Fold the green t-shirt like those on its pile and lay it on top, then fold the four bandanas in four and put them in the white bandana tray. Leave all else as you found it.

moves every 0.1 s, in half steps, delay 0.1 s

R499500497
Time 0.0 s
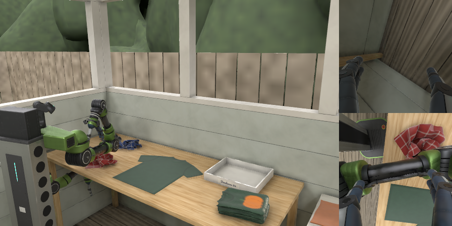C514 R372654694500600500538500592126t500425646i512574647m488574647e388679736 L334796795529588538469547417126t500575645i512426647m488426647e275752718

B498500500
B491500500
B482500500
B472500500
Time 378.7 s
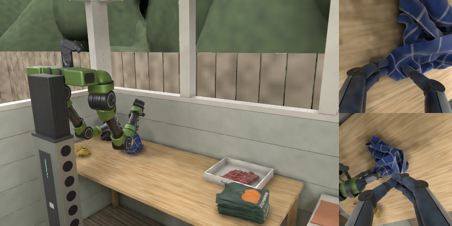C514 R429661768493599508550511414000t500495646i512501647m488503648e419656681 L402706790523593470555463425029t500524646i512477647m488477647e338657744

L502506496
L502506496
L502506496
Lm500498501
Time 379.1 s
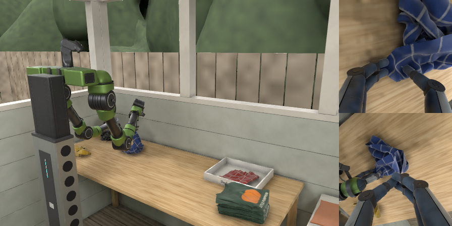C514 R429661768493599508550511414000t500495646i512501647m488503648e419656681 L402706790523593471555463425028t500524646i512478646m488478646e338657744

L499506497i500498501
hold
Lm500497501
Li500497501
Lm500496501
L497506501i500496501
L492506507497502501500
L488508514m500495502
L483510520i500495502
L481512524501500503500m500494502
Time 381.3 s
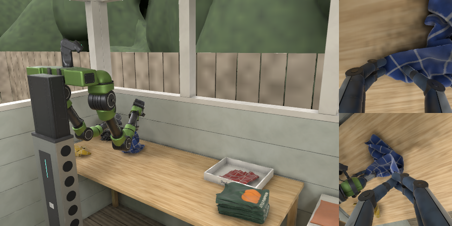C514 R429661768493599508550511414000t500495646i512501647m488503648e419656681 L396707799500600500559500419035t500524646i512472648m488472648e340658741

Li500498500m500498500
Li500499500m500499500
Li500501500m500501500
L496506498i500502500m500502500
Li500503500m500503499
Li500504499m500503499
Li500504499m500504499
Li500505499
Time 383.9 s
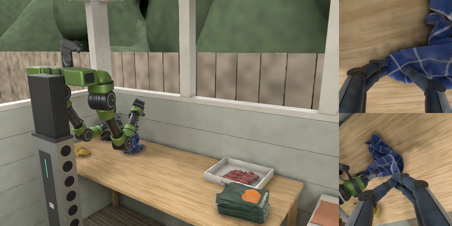C514 R429661768493599508550511414000t500495646i512501647m488503648e419656681 L396707799497600504559505420028t500523645i512478647m488478647e340659739

L495506502t500496501i500505500m500506500
Lt500496501i500505500m500506500
L494508503t500495500i500505500m500506500
L494508503t500495500i500505500m500506500
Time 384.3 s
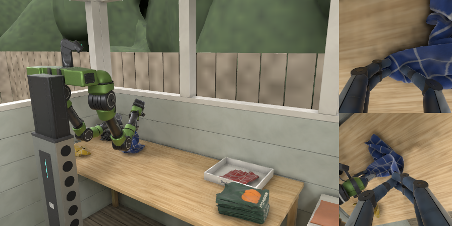C514 R429661768493599508550511414000t500495646i512501647m488503648e419656681 L396707799497600504559505419016t500518646i512484647m488485647e340659739

L494506503t500495500i500505500m500506500
L494506503t500496500i500505500m500506500
Lt500496501i500505500m500506500
L494506503t500496501i500506500m500506500
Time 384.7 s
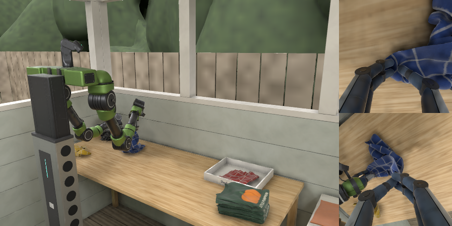C514 R429661768493599508550511414000t500495646i512501647m488503648e419656681 L395708800497600504559505420006t500513645i512489647m488491647e340659739

Lt500496501i500506500m500506500
L494506503t500495500i500506499m500506499
L495508504t500499500i500506499
Lt500497499i500503499m500503499
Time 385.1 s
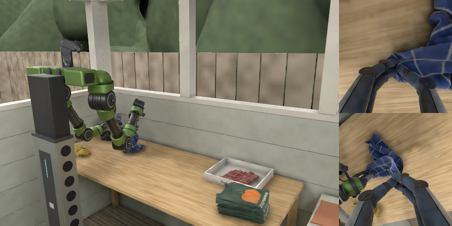C514 R429661768493599508550511414000t500495646i512501647m488503648e419656681 L395707800497600504559505420000t500510646i512493648m488495648e340659740

L497508501t500494497i500506497m500506497
Lt500490496i500507496m500508496
L496506498t500489496i500509496m500509496
Lt500489496
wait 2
L498490499
L498478499502498501500
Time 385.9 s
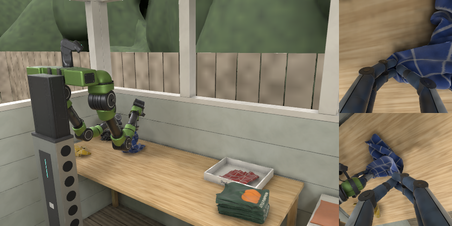C514 R429661768493599508550511414000t500495646i512501647m488503648e419656681 L395707800497600504559505420000t500510646i512493647m488496647e340659740

L498464499501492498500
L496454498502486496500
L497448496501482494500
L496444495501480494500
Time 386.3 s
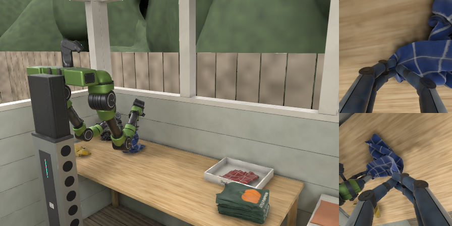C514 R429661768493599508550511414000t500495646i512501647m488503648e419656681 L394702800497600504563505422000t500510646i512493648m488496647e339659739

L496444495501478494500
L495444493501476494500
L495450493501476494500
L493454492501478494500
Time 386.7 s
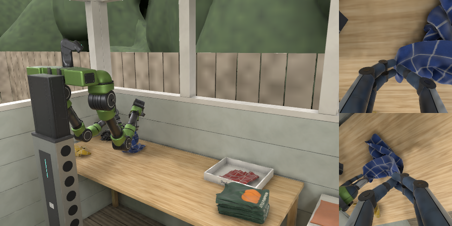C514 R429661768493599508550511414000t500495646i512501647m488503648e419656681 L394694800500600505570503429000t500510646i512493648m488496647e338660738

L493462492501482494500
L495470493501484494500
L497480494
hold
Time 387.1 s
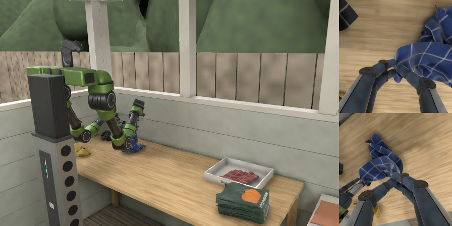C514 R429661768493599508550511414000t500495646i512501647m488503648e419656681 L393688799503600506578501437000t500510646i512493648m488496647e336661737

hold
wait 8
L498498499
R499492497e500492500 L498492499e500492500
R499482497e500480500 L498480499e500480500
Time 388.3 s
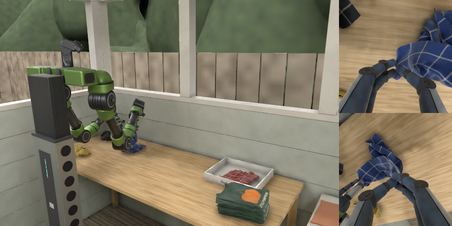C514 R429661768493599508550511414000t500495646i512501647m488503648e419656681 L393686799504600506579500439000t500510646i512493648m488496647e336661736

R499466497e500464500 L499466497e500466500
R499454497e499452502 L499454497e500452500
R499440497e500442504 L499440497e502444501
R498432499e501438507 L499432497e503440504
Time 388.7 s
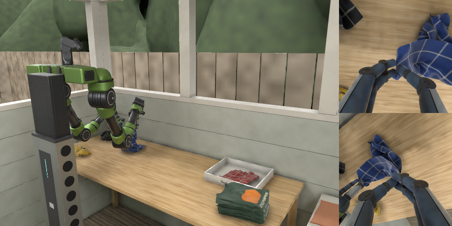C514 R429657768493599508550511414000t500495646i512501647m488503648e419652681 L393682799504600506579500439000t500510646i512493648m488496647e336657737

R498432499e502438505 L500432500e503440504
R498438499e500440504 L500438500e501440503
R499440497e501440503 L498440499e502442501
R499442497e501440503 L499442497e500442500
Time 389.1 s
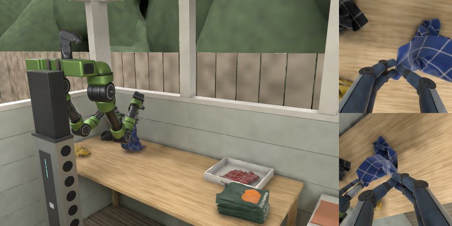C514 R429647768493599508550511414000t500495646i512501647m488503648e419643682 L393672799504600506579500439000t500510646i512493648m488496647e336648737

R499440497e501440503 L499440497e500442500
R499444497e500442500 L499442497e500442500
R499442497e500442500 L499442497e500442500
R499446497e500442500 L499444497e500442500
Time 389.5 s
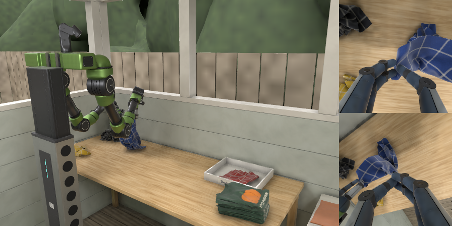C514 R429638768493599508550511414000t500495646i512501647m488503648e419634682 L393663799504600506579500439000t500510646i512493647m488496647e336639737

R499444497e500442500 L499444497e500442500
R499444497e500442500 L498444499e500442500
R499442497e501440503 L498442499e502442501
R499442497e499442502 L498444499e500442500
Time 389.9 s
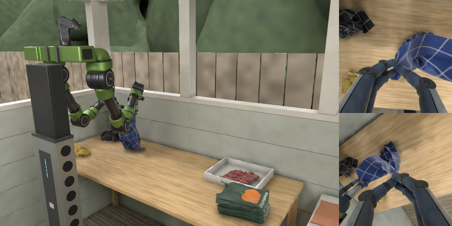C514 R429629768493599508550511414000t500495646i512501647m488503648e419625682 L393654799504600506579500439000t500510646i512493647m488496647e336630737

R499444497e500442500 L499444497e500442500
R499442497e499440502 L499442497e500442500
R499444497e500440500 L499444497e500442500
R499446497e500442500 L499446497e500442500
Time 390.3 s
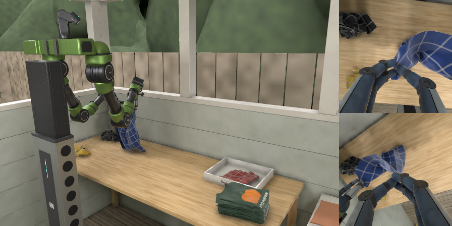C514 R429619768493599508550511414000t500495646i512501647m488503648e419614682 L393644799504600506579500439000t500510646i512493647m488496647e336619737

R498456499e497444496 L501456498e499444497
R498468499e497458496 L499468497e499456497
L499482497
R499492497
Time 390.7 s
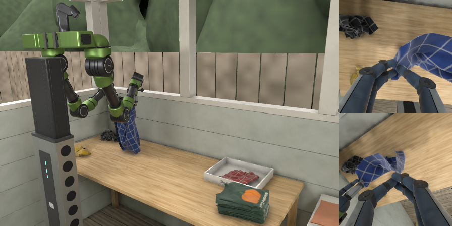C514 R429612768493599508550511414000t500495646i512501647m488503648e419607681 L393637799504600506579501439000t500510646i512493647m488496647e336611736

hold
hold
hold
R507496486502500496500 L497486494502494496500
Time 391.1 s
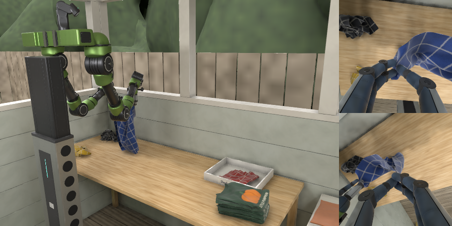C514 R429612768493599508550511414000t500495646i512501647m488503648e419606681 L393637799504600506579500439000t500510646i512493647m488496647e336611736

R519492472504500493500 L495472488503488495500
R530490457506500489500 L493458483506482492500
R537486447507502486500 L492450477507480490500
R542486438508502484500 L491442475508476489500
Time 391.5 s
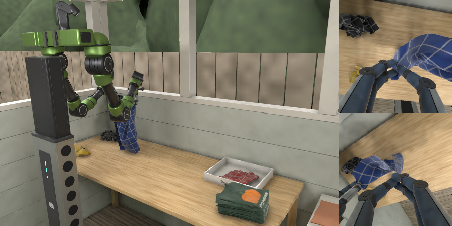C514 R431611766496599510551511414000t500495646i512501647m488503648e419607679 L393634798506600507582499443000t500510646i512493647m488496647e335612735

R546484434509502482500 L490438472509474487500
R548484430509500482500 L490432472509472487500
R550484431509500482500 L488432471509472487500
R547484432509500482500 L490434472509472487500
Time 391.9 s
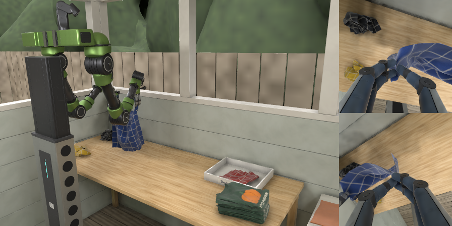C514 R438608756504599515551511414000t500495646i512501647m488503648e419610672 L391624794511599513589497454000t500510646i512493647m488496647e332614731

R544484438508502484500 L490440472507474486500
R539486444507502486500 L491446475507478488500
R532490452507502488500 L492454480506480489500
R522492467 L494468486
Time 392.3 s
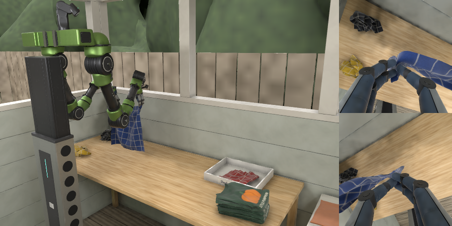C514 R446606747513597520551511415000t500495646i512501647m488503648e419613665 L390614790515597519594492467000t500510646i512493647m488496647e330615727

R512496481501500494500
hold
hold
hold
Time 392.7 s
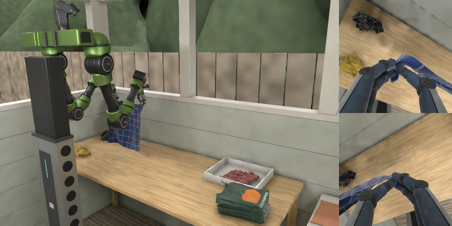C514 R449605743517596521551510415000t500495646i512501647m488503648e419614663 L390610789517596522595490472000t500510646i512493647m488496647e330615726

hold
hold
hold
hold
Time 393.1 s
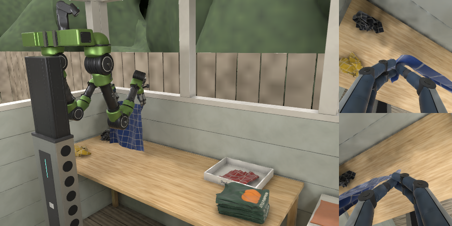C514 R449605743517596521552510415000t500495646i512501647m488503648e419614663 L390610789517596522595490472000t500510646i512493647m488496647e330615726

hold
hold
hold
hold
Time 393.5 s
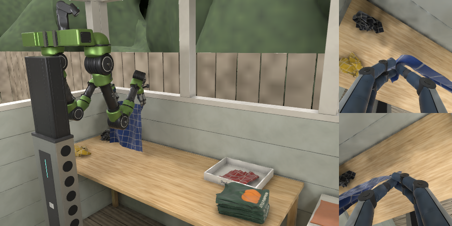C514 R449605743517596521552510415000t500495646i512501647m488503648e419614663 L390610789517596522595490472000t500510646i512493647m488496647e330615726

hold
hold
hold
hold
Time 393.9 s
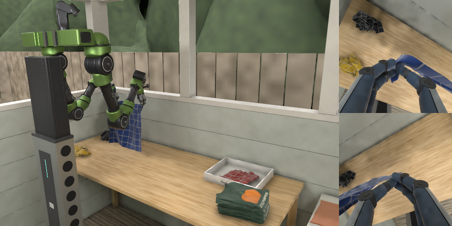C514 R449605743517596521552510415000t500495646i512501647m488503648e419614663 L390610789517596522595490472000t500510646i512493647m488496647e330615726

R523502503503500499500 L523502503503500499500
R547504509 L547504509
R565510510504500497500 L564508511504500497500
R568516509504500497500 L568514509504500497500
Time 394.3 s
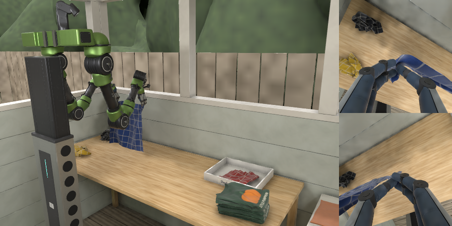C514 R453605744517596522552510415000t500495646i512501647m488503648e421613664 L393611790517596522595490472000t500510646i512493647m488496647e332615727

R558522501504500497500 L558520501
R545528492504500497500 L545528492504500497500
R529544479 L528544481504500497500
R515560472 L513562471
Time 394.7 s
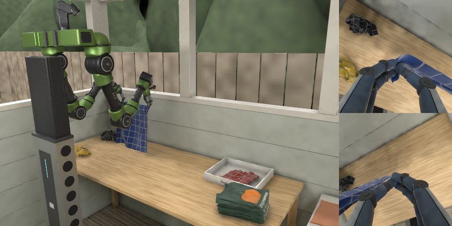C514 R462609745518595524552511415000t500495646i512501647m488503648e423613662 L403614790518596524595489472000t500510646i512493647m488496647e334615726

R496572461497500501500 L496572461497500501500
R479574455495500504500 L478574452494500503500
R464572445492500507500 L463570446493500505500
R453568439490500506500 L453568439490500506500
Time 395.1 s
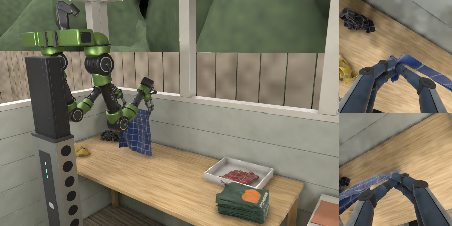C514 R462618740518596523552511415000t500495646i512501647m488503648e419616656 L403623786517596523595489472000t500510646i512493647m488496647e330617720

R448566432489500508500 L447566433489500508500
R444564430489500508500 L444564430489500508500
R445566428488500510500 L445566428488500510500
R446568431488500510500 L447568429488500510500
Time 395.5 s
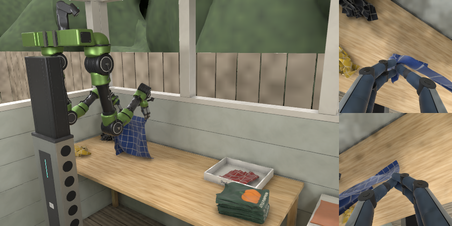C514 R454629729513598517551508414000t500495646i512501647m488503648e409619643 L394635775513598517596492473000t500510646i512493647m488496647e320619708

R448570432489500508500 L448570432489500508500
R449570434489500508500 L449570434491500509500
R451570438492500507500 L451570438492500507500
R454568442492500507500 L454568442492500507500
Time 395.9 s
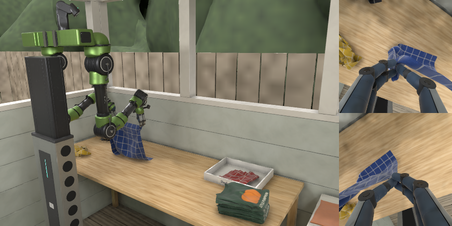C514 R447638720510599512551505414000t500495646i512501647m488503648e403619635 L388644766510599512596494473000t500510646i512493647m488496647e314619700

R457566445493500505500 L457566445493500505500
R460564447493500505500 L460564447493500505500
R463560451493500505500 L463560451493500505500
R464556454492500507500 L465556454492500507500
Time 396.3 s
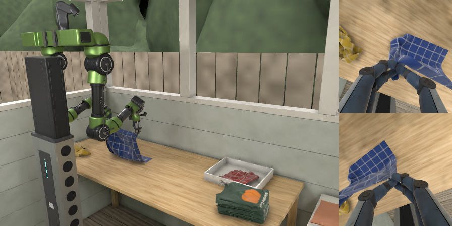C514 R440649711506599508551504414000t500495646i512501647m488503648e396618625 L381654757506599508596496473000t500510646i512493647m488496647e307618692

R466552457492500507500 L466552457492500507500
R469550461492500507500 L469548461492500507500
R472548463492500507500 L470548462492500507500
R473544465492500507500 L473544465492500507500
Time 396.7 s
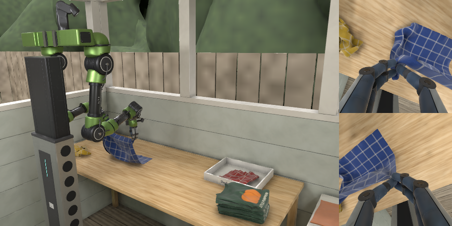C514 R434658703502600503551501414000t500495646i512501647m488503648e390617618 L375663749502600504596499473000t500510646i512493647m488496647e302616685

R482530475 L480532474
R488518485
hold
hold
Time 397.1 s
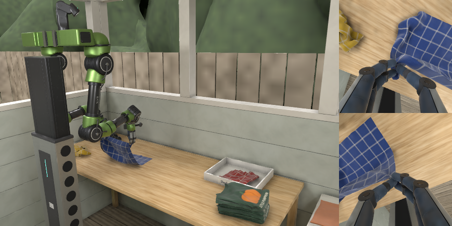C514 R431662699500600500551500414000t500495646i512501647m488503648e389616616 L372668745500600501596500473000t500510646i512493647m488496647e300616684

hold
hold
hold
hold
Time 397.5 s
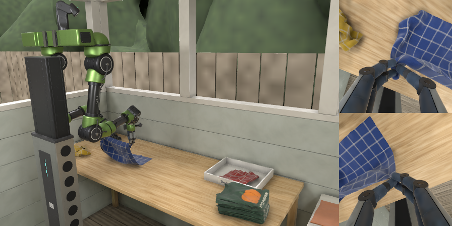C514 R431663699500600500551500414000t500495646i512501647m488503648e389616616 L372668745500600500596500473000t500510646i512493647m488496647e300616683

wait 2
R512484511505496496500 L510486510505506496500
R524466524509492491500 L521468520510512494500
R536448535514488487500 L533452531515518490500
R542438540517486484500 L539442537517522489500
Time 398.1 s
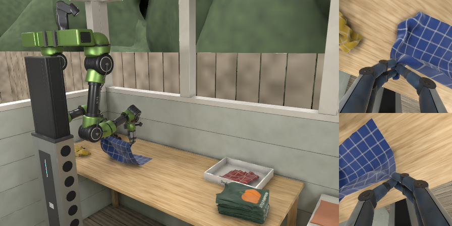C514 R433660701502600503553501415000t500495646i512501647m488503648e390616618 L374665747502600503595499470000t500510646i512493647m488496647e301616685

R549430544521484482500 L547434543521524486500
R553422549522484480500 L550426547524528485500
R560414552522484480500 L559416551527530487500
R566406555520482479500 L564410554529534488500
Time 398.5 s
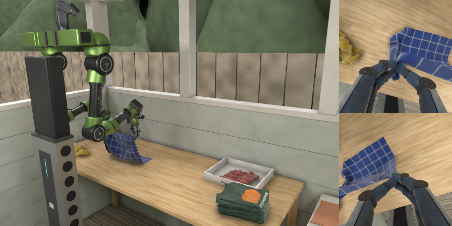C514 R440650708510599512559504419000t500495646i512501647m488503648e392617622 L380656753509599512591497459000t500510646i512494647m488496647e304617689

R572402556519482476500 L573402559531536489500
R576400558519482476500 L577398559530538491500
R577400559519482476500 L579396560532538492500
R578402557518482478500 L579398560531538494500m500509496
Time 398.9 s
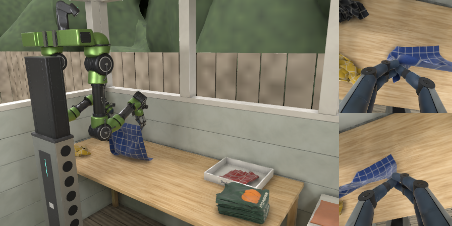C514 R451635717519595524567505426000t500495646i512501647m488503648e400619631 L391642762518595525582500443000t500508645i512499645m488497647e312619698

R575408555516484479500 L577404559530534495500
R571416554514484478500 L575412555527532496500
R566424551513486480500 L568422552527528496500
R561432548512488481500 L562430549524526497500
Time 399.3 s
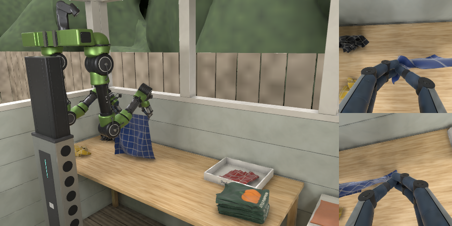C514 R463621726527590535574504432000t500495646i512501647m488503648e411619643 L403626772526590536570508429000t500507645i512499645m488497647e324619711

R556440543511490483500 L556438543523522499500
R550448538510490485500 L552444539520520497500
R534464525 L536462526514514499500
L519478515
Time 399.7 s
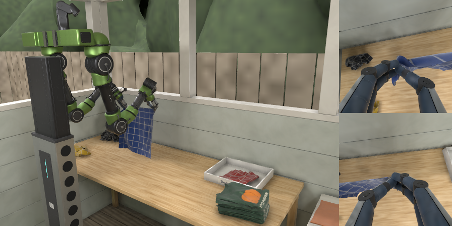C514 R473610734534584543578500438000t500495646i512501647m488503648e421616652 L414615780533584543559517421000t500507645i512499645m488497647e335615721

hold
R500496500
hold
hold
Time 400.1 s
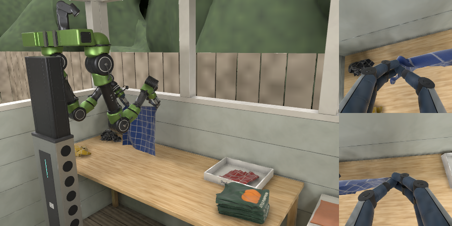C514 R475608736534583544579500439000t500495646i512501647m488503648e422616653 L415613781534583544557519420000t500507645i512499645m488497647e336615722

hold
hold
hold
hold
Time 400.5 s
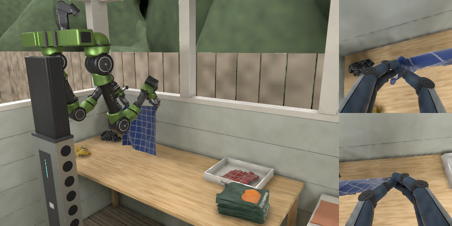C514 R475608736534583544579500439000t500495646i512501647m488503648e422616653 L415613781534583544557519420000t500507645i512499645m488497647e336615722

hold
hold
hold
hold
